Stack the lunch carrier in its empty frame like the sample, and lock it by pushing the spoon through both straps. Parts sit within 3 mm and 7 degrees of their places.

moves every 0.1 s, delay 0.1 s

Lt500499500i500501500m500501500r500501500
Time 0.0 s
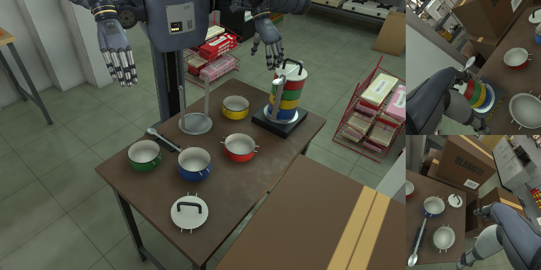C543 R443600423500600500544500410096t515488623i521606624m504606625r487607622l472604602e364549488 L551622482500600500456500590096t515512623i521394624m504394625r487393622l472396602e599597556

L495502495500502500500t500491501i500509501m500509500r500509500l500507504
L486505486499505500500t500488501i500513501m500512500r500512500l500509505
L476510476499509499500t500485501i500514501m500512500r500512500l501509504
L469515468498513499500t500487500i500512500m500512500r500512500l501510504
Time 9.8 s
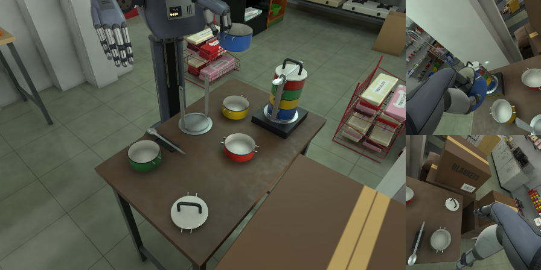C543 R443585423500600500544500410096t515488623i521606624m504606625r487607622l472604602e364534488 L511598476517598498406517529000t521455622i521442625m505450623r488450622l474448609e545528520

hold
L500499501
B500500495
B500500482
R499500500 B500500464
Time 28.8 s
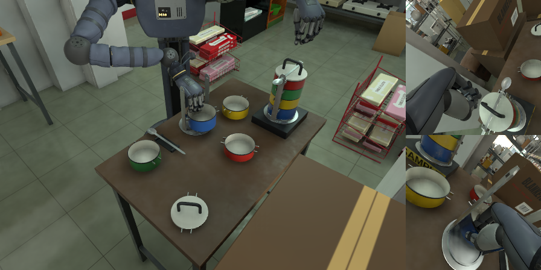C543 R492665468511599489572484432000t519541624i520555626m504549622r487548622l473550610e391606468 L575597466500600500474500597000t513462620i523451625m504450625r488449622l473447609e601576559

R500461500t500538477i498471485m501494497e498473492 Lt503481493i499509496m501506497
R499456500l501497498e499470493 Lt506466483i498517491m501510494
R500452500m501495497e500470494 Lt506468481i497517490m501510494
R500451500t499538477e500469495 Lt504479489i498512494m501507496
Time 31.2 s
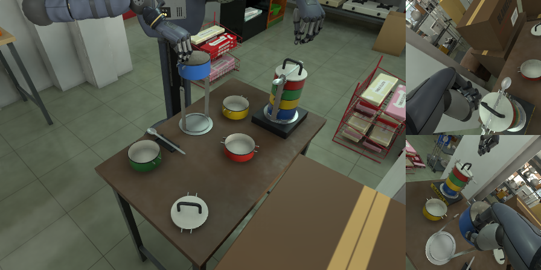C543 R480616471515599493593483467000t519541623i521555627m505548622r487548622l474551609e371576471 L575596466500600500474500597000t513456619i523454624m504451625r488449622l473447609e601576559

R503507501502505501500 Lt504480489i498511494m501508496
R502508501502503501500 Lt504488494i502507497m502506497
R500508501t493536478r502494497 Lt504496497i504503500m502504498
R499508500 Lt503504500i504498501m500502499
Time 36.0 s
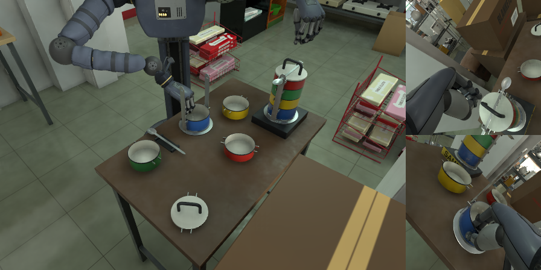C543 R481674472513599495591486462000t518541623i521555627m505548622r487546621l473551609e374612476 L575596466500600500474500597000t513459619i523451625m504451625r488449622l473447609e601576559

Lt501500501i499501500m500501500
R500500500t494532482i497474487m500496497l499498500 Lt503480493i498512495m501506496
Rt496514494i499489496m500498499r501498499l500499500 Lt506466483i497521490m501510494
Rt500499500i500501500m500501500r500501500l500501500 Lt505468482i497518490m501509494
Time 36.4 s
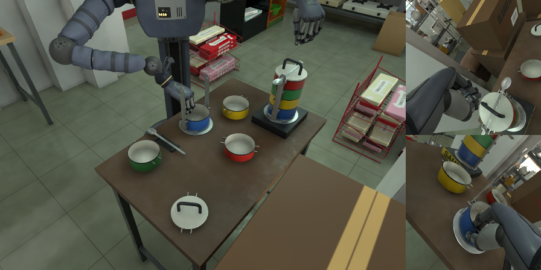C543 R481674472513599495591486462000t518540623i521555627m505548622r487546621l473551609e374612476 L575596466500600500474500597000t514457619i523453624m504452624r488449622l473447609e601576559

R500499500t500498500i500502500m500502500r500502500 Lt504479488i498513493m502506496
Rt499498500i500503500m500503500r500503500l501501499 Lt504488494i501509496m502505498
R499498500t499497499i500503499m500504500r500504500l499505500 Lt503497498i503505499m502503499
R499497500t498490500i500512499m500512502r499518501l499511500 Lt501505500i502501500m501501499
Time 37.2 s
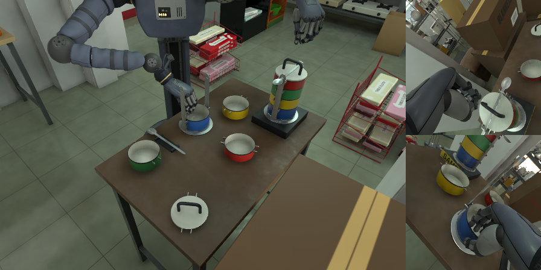C543 R481668472513599495591486462025t516526624i521568625m505565625r488564621l472567609e373608475 L575596466500600500474500597000t513463620i522452625m504450625r488449622l473447609e601576559

R502483515500499500500t499500500 Lt503481493i499508496m500506497
R505489529e507503498 Lt506466483i498517491m501510494
R510494542500498500500i500499500e515512498 Lt506468481i497517490m501509494
R515496548500497500500e524517497 Lt504479489i499512494m501507496
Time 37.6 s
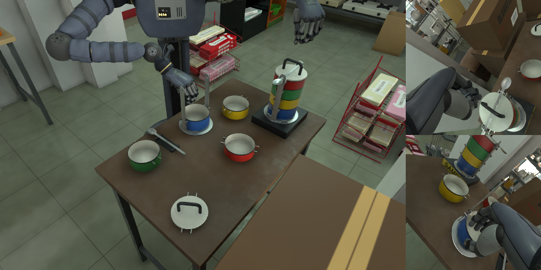C543 R482661478513599495592486463026t515526624i521568625m504567625r487568621l473570609e375608474 L575596466500600500474500597000t513456619i522454624m504452624r488449622l473447609e601576559

R525498544500496500500 Lt504487493i501509496m501505497
R534500534500496499500 Lt503495497i504504499m501503499
R543503519500496499500 Lt502503500i505500501m500501500
R549506504500496500500e550506494 Lt500510502i500494502m500499501
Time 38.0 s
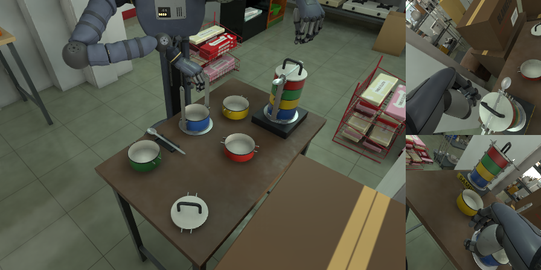C543 R494661498514599496594485468025t515526624i521567625m504567625r487568621l473570609e394617472 L575596466500600500474500597000t513455618i523453624m504451625r488449622l473447609e601576559

R551508492499496500500e548500495 Lm500499501
R548509485499496499500e540498497 Lt500507502i500497501
R539508483 Lt501490497i499507498m501503498
R529507485500499499500 Lt504473488i497517492m501508495
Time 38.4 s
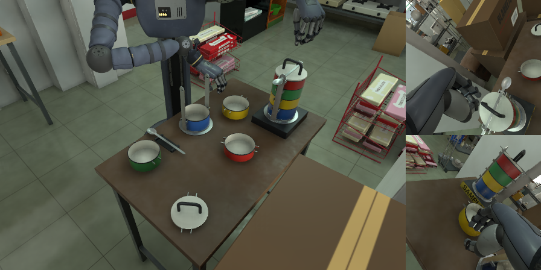C543 R515664494514599496595485474025t515526624i521567625m504567625r487568621l473570609e412617471 L576597466500600500474500597000t513464620i523448626m503450625r488449622l473447609e601576559

R516505490500499499500 Lt506464480i496522488m501511493
Lt505474486i500516491m501508495
Lt506482491i502511495m500506497
Lt504491496i503506498m498505498
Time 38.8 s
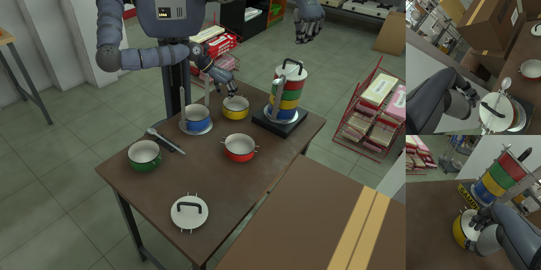C543 R521666491515599496595484474025t515526624i521567625m504567625r487568621l473570609e414617471 L575596466500600500474500597000t511455618i519453624m506449625r488449622l473447609e601576559

Lt503499499i504502500m499503499
R500505501 Lt501508502i503498501m499501500
R499511501 Lt500510502i500495501m499500500
R499517501 Lt500508502i500496501
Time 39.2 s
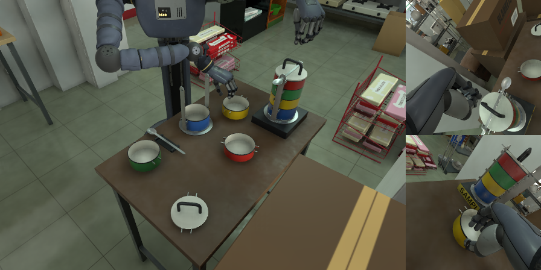C543 R521667491515599496595484474025t515526624i521567625m504567625r487568621l473570609e414618472 L575596466500600500474500597000t513459619i523451625m504450625r488449622l473447609e601576559

R499520500 Lt502492497i499505498m500503498
R500521500 Lt504473489i498514493m501508496
R500518500 Lt506464480i498518490m502511494
R500511500 Lt506473485i501514492m501507496
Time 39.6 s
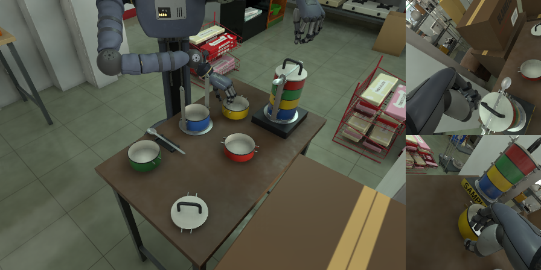C543 R521675491515599496595484474025t515526624i521567625m504567625r487568621l473570609e414623475 L575596466500600500474500597000t510458619i518454624m503452624r488449622l473447609e601576559

R499504500 Lt506482491i503509496m502506497
Lt505491495i504504498m502504498
R500500500 Lt503499499i502500501m501502499
Rt500502500i500499500m500498500r500498500l500498500 Lt500508502i500492503m501500500
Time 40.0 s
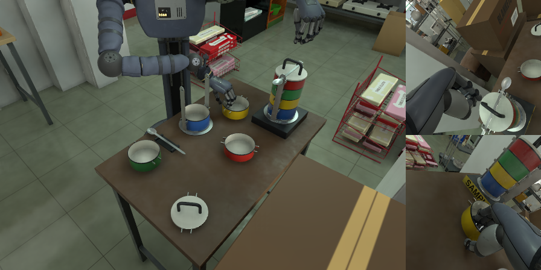C543 R521677491515599496595484474025t515526624i521567625m504567625r487568621l473570609e414624475 L575596466500600500474500597000t512455618i524457623m503450625r488449622l473447609e601576559

Rt500505500i500496500m500495500r500495500l500495500 Lt500510503i500492503m501500500
hold
Rt500504500i500496500m500495500r500495500l500495500 Lt501500501i499501500m500501500
Rt500504500i500496500m500495500r500495500l500495500 Lt503481493i498512495m500506497
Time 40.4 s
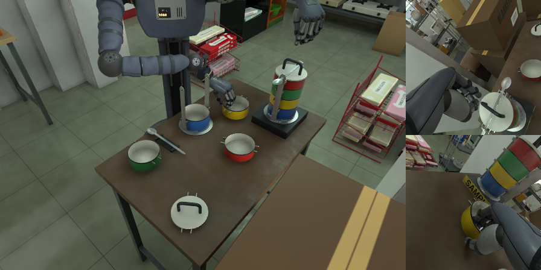C543 R521677491515599496595484474017t515531624i521563625m504562625r487563621l473565609e414624475 L575596466500600500474500597000t512464621i524448626m504450625r488449622l473447609e601576559

Rt500504500i500496500m500495500r500495500l500495500 Lt506466483i497520489m501510494
Rt500504500i500496500m500495500r500495500l500495500 Lt506468482i497518490m501510494
Rt500504500i500496500m500495500r500495500l500495500 Lt504479489i498512494m501507496
Rt500504500i500496500m500495500r500495500l500495500 Lt504487494i502508497m499507497
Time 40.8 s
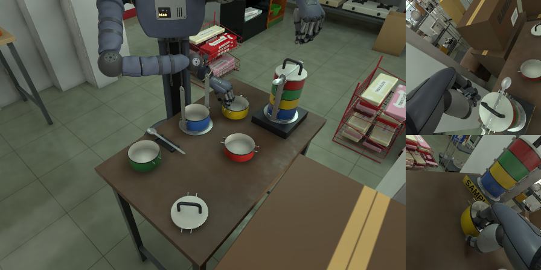C543 R521677491515599496595484474007t515535624i521559625m504556625r487557622l473559609e414624475 L575596466500600500474500597000t511454619i519453624m506449625r488449622l473447609e601576559

Rt499505500i500495500m500495500r500495500l500495500 Lt503496497i504504499m498505498
Rt500505498i500497499m500499499r500496500 Lt502504500i503500500m499502499
Rt502521491i499489495m501496497 Lt500511502i500494502m500501500
Rt505536480i498481490m501493495l501498499 Lm500499500
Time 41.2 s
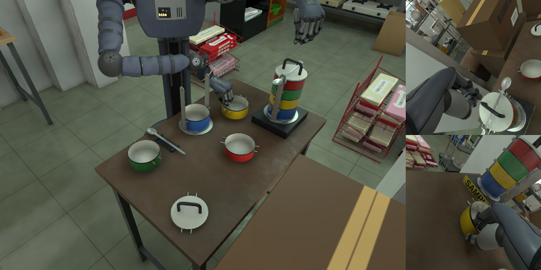C543 R521677491515599496595484474001t515538624i521557626m504551625r487551622l472554609e414624475 L575596466500600500474500597000t512457618i523453624m504450625r488449622l473447609e601576559

Rt503530485i499483493m500494497 Lt500506502m500499500
R500499500t501526487i501483493m500494497r500499500l500497499 Lt502490497i499506498m500503498
R500487500t498522489i502482492m501493496l499499500e501490495 Lt504473489i497516493m501508496
R500472501t496522489e502481490 Lt506464481i496521489m501511494
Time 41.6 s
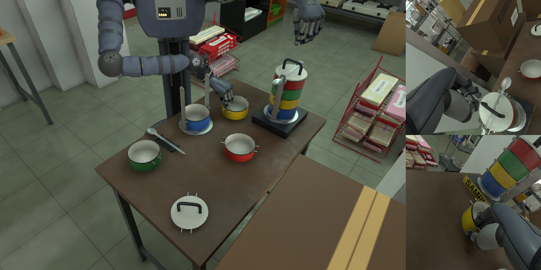C543 R521677491515599496595484474000t521544622i520557625m504550624r487550622l474553609e414622474 L575596466500600500474500597000t513459619i523452625m504451624r488449622l473447609e601576559

R501456501i501481491l499498500 Lt505474486i500517491m501508495
R501447502t496524487i503479491m500492496l500499500 Lt506482491i503513494m502506497
R501441500t496528484i503477489m500491495 Lt504491495i503507497m502504498
R500441498499501500500t496532480i501475487m500489494l501498499e506465488 Lt503499499i505503500m501502499
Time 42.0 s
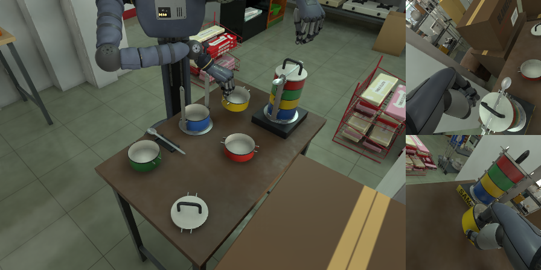C543 R521658492515599496595484474000t522545622i521557625m505550624r487550622l473552609e415611469 L575597466500600500474500597000t511455619i517451624m503450625r488449622l473447609e601576559

R497442495t493532480i498476488m500491495l499497499e501463488 Lt502507501i505498501m500501500
R494443492499501500500e497464490 Lt500510502i501496501m500499500
R489445486t493531481i499475487e489465491 Lt500508502i500496501m500499500
R484448483500501500500e484466493 Lt502492498i499505499m501503499
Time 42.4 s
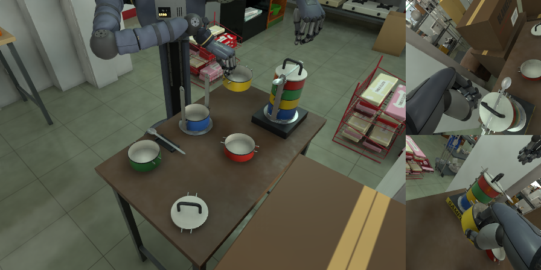C543 R520633489515599494595484473000t522545622i519557625m503549623r487550622l473551609e414596465 L575596466500600500474500597000t513462620i523449625m503450625r488449622l473447609e601576559

R476454479500502499500t492531481m502491495l500499500e473472495 Lt504473489i497516493m501508496
R468460475 Lt506464480i497522488m501511494
R459473474499501500500t491531481 Lt505474486i500517491m501508495
R452485475 Lt505483491i504512495m501506497
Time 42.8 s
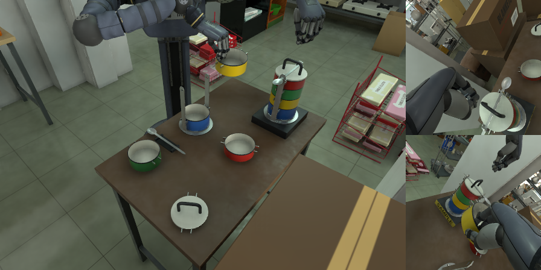C543 R509615479516599494594483471000t522545622i520556625m502548623r487550622l474551609e400586463 L575597466500600500474500597000t511455619i518452624m503451625r488449622l473447609e601576559

R448498480499501500500t489530481m503491494 Lt504491495i503507497m501504498
R448508485 Lt501500499i500502500m500502499
R456513493 Lt500510503i498493503m501500500
R466514498e463507516 Lt499511503i499494502
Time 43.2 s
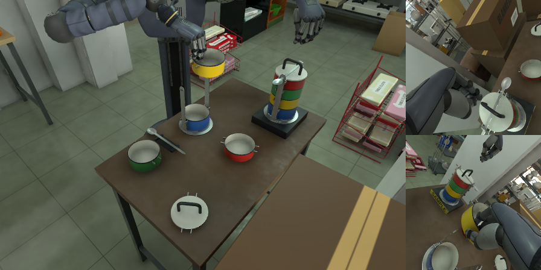C543 R487615471516598493594483470000t522545622i520556625m502548623r487550622l473551609e377589469 L575596466500600500474500597000t513455618i523453625m503451625r488449622l473447609e601576559

R481510501e479503510
Re493500503 Lt501501501i500501500m500501500
Lt503481493i499509496m500505497
Lt506466483i498517490m501509494
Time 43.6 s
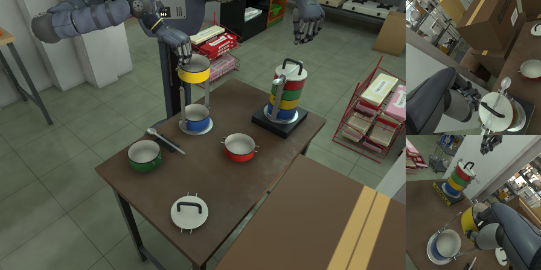C543 R480619471516598493594483471000t522545622i520556625m502548623r487550622l473551609e371590472 L575597466500600500474500597000t513462621i522452625m504451625r488449622l473447609e601577559

Rt490531481m503490494l500498499 Lt506468481i497517490m501509494
Lt504479489i498512494m501507497
R499501501499500499500 Lt504488494i501509497m501505498
R499505501497498498500 Lt503496497i503505499m502503499
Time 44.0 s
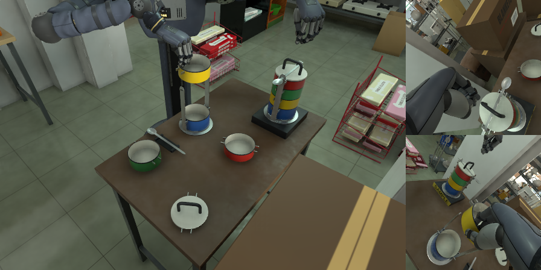C543 R480619471516598493594483471000t522545622i520556625m503548623r487550622l474551609e371590472 L575596466500600500474500597000t511454619i518451624m502451624r488449622l473447609e601576558

R498508501495497498500 Lt502504500i504501500m501501500
R498508502495497498500 Lt500510502i500495501m501499500
R499508503496498498500
R499509501 Lt500506502
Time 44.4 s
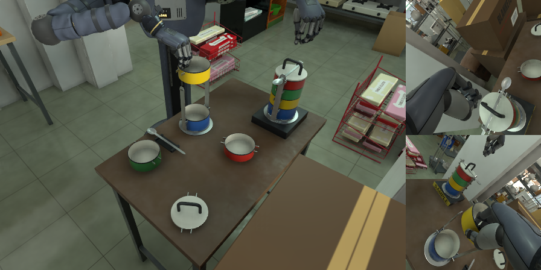C543 R480622472519597487594479475000t522545622i520556625m503548623r487550622l474551609e369593473 L575596466500600500474500597000t513461620i522452625m504451625r488449622l473447609e601576558

R500509500 Lt502490497i500503499m500503499
R500509500 Lt504473488i498513493m500508496
R500509500 Lt506464479i498518489m501511494
R499511500t490531480l498498500 Lt505473485i500515492m501508496
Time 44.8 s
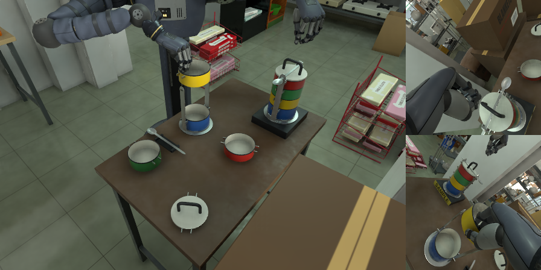C543 R480626472519597486594478476000t522545622i520556625m503548623r487550622l474551609e368596474 L575597466500600500474500597000t511457619i519454624m503452624r488449622l473447609e601576559

R499516500 Lt505482490i503509495m501506497
R500523500 Lt504491495i504505498m501504498
R500530500l499500500 Lt502499499i502500501m502502500
R500537501 Lt500509503i499492503m501500500
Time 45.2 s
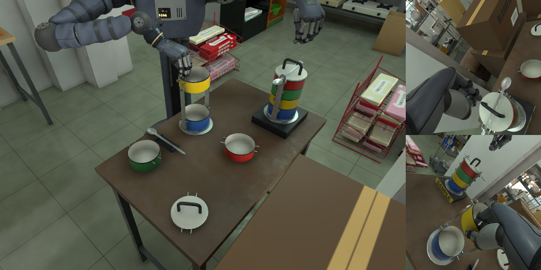C543 R480632472519597486594478476000t522545622i520556625m503548623r487550622l473551609e368600475 L575596466500600500474500597000t513453617i524457622m502451624r488449622l473447609e601576559

R500541501e498523510 Lt499511503i499493503m501500500
R500544500e499523511
R499543500e499522511 Lt500501501i500501500m500501500
R499536501 Lt503481493i498512495m501505497
